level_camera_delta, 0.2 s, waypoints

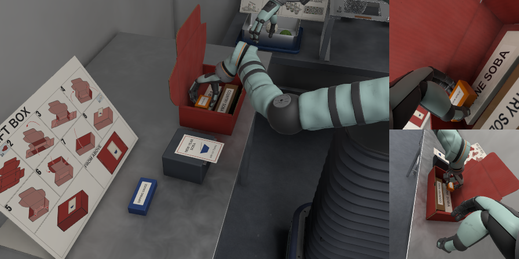R 223 583 1112, 0 100 -1, -83 0 -56, 49, tips 13 9 105, 17 70 105, 3 70 105. L 17 700 916, -17 96 -20, 92 8 -37, 35, tips 13 -12 104, 18 -60 105, 3 -60 105. Base. Camera 1556, -1 67 75, 100 1 0

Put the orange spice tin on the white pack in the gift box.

R500500500500500500501t500500500i500500500m500500500 L500514500500501499486t501479496i500511498m500508498 B500500501
